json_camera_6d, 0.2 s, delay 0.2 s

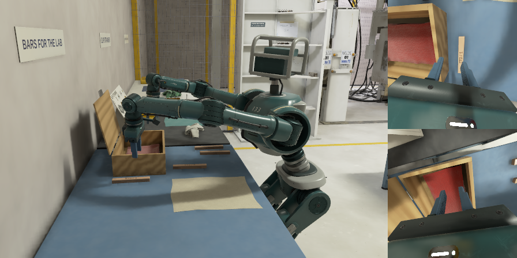R -208 -38 1607, -7 96 27, 99 4 11, 30. L -227 89 1280, -1 88 47, -13 46 -88, 42. Base. Camera 563, 0 -96 -28
{"right": {"position": [-0.208, -0.038, 1.607], "rotation": [-0.097, -0.278, 0.956, 0.993, 0.040, 0.112], "gripper": 0.030}, "left": {"position": [-0.227, 0.089, 1.280], "rotation": [0.991, 0.068, -0.116, -0.134, 0.465, -0.875], "gripper": 0.042}, "base": [0.000, 0.000, 0.000]}

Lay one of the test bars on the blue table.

{"right": {"position": [-0.208, -0.038, 1.607], "rotation": [-0.097, -0.278, 0.956, 0.993, 0.040, 0.112], "gripper": 0.030}, "left": {"position": [-0.236, 0.142, 1.286], "rotation": [0.995, -0.029, 0.097, 0.098, 0.503, -0.859], "gripper": 0.042}, "base": [0.000, 0.000, 0.000]}
